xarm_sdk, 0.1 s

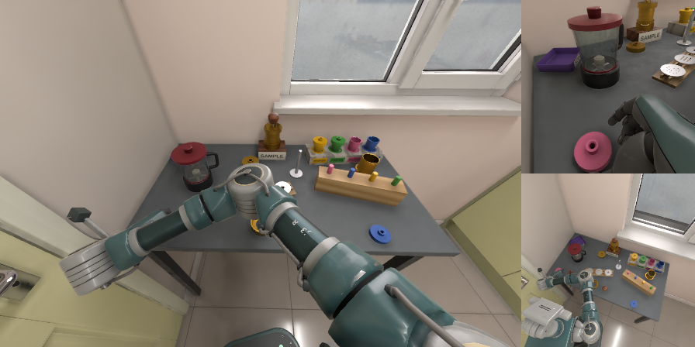R 477 237 37, 52 34 -78, 55 -83 0, 46, tips 15 5 125, 15 89 125, 6 43 75, -9 40 66, -21 39 60. Base. Head -13 44. Camera 133 -18 518, 70 -16 -70, -22 -97 0
arm.set_servo_cartesian([477.5, 236.9, 36.9, 179.7, -38.8, 33.7])
arm.set_gripper_position(409)
arm.move_thumb(14.5, 4.9, 124.6)
arm.move_index(14.7, 88.7, 125.2)
arm.move_middle(6.4, 43.5, 74.5)
arm.move_ring(-9.5, 40.0, 66.4)
arm.move_little(-20.9, 39.3, 59.5)
base.move(0.0, 0.0, 0.0)
head.move(-12.9, 44.0)

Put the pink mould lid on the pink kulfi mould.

arm.set_servo_cartesian([487.6, 244.7, 21.4, 179.7, -38.9, 33.7])
arm.set_gripper_position(384)
arm.move_thumb(14.5, 6.9, 124.6)
arm.move_index(14.7, 84.2, 125.2)
arm.move_middle(6.3, 43.5, 74.6)
arm.move_ring(-9.5, 40.0, 66.5)
arm.move_little(-20.6, 39.3, 59.6)
